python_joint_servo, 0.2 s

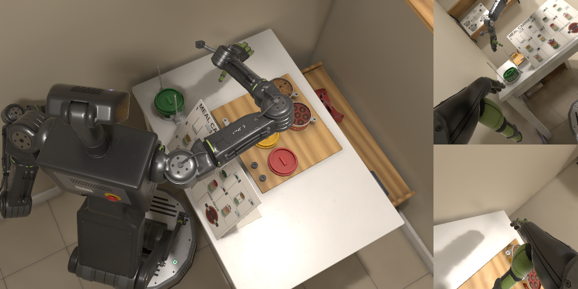R joints 98 47 -112 99 55 -63 82, 568 -252 225, 0 0 -100, 96 -29 0, 96, tips 15 -32 111, 21 125 111, 4 126 112, -12 126 109, -30 122 88. L joints -34 12 38 132 86 -85 -66, 233 251 144, 21 -31 -93, -55 75 -37, 96, tips 15 12 123, 21 -106 124, 4 -106 125, -13 -107 122, -28 -104 102. Torso joints 470. Base. Camera -356 -372 1650, 39 6 -92, 24 -97 4
right.servo_j([1.714, 0.827, -1.956, 1.730, 0.955, -1.097, 1.427])
right.gripper.move(0.096)
right.move_thumb(0.015, -0.032, 0.111)
right.move_index(0.021, 0.125, 0.111)
right.move_middle(0.004, 0.126, 0.112)
right.move_ring(-0.012, 0.126, 0.109)
right.move_little(-0.030, 0.122, 0.088)
left.servo_j([-0.602, 0.216, 0.666, 2.311, 1.502, -1.479, -1.150])
left.gripper.move(0.096)
left.move_thumb(0.015, 0.012, 0.123)
left.move_index(0.021, -0.106, 0.124)
left.move_middle(0.004, -0.106, 0.125)
left.move_ring(-0.013, -0.107, 0.122)
left.move_little(-0.028, -0.104, 0.102)
torso.move(0.470)
base.move(0.000, 0.000, 0.000)

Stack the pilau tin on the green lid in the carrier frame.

right.servo_j([1.682, 0.919, -1.996, 1.633, 0.983, -0.882, 1.206])
right.move_thumb(0.015, -0.032, 0.110)
right.move_index(0.021, 0.126, 0.111)
right.move_ring(-0.012, 0.127, 0.109)
right.move_little(-0.029, 0.122, 0.088)
left.servo_j([-0.602, 0.215, 0.664, 2.309, 1.500, -1.479, -1.153])
torso.move(0.471)
